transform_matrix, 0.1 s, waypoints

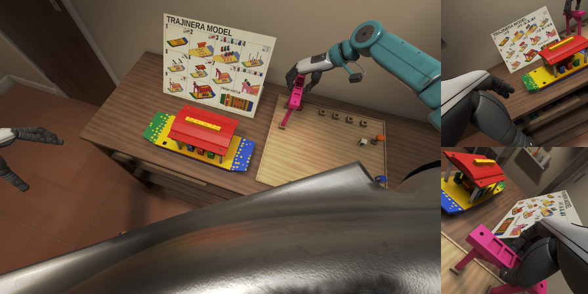R 471 -417 174, 1 2 -100, 60 80 2, 25, tips 15 27 124, 21 66 125, 4 67 125. L 375 326 263, -16 -25 -96, -84 54 0, 96, tips 15 12 123, 21 -106 124, 4 -106 125. Base. Head -17 63. Camera 87 -19 681, 43 -13 -89, -30 -96 0
right matrix: -0.803 0.596 0.012 0.471 0.596 0.803 0.018 -0.417 0.001 0.021 -1.000 0.174; gripper: 0.025; thumb: 0.015 0.027 0.124; index: 0.021 0.066 0.125; middle: 0.004 0.067 0.125
left matrix: -0.518 -0.841 -0.158 0.375 -0.802 0.542 -0.251 0.326 0.296 -0.003 -0.955 0.263; gripper: 0.096; thumb: 0.015 0.012 0.123; index: 0.021 -0.106 0.124; middle: 0.004 -0.106 0.125
base: 0.000 0.000 0.000
head: -0.301 1.099

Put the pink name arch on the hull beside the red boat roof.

right matrix: -0.807 0.590 0.017 0.472 0.590 0.807 0.017 -0.414 -0.004 0.024 -1.000 0.222; gripper: 0.010; thumb: 0.017 0.048 0.118; index: 0.021 0.051 0.122; middle: 0.005 0.059 0.123
left matrix: -0.513 -0.844 -0.158 0.375 -0.805 0.537 -0.252 0.326 0.298 -0.002 -0.955 0.263
head: -0.299 1.096
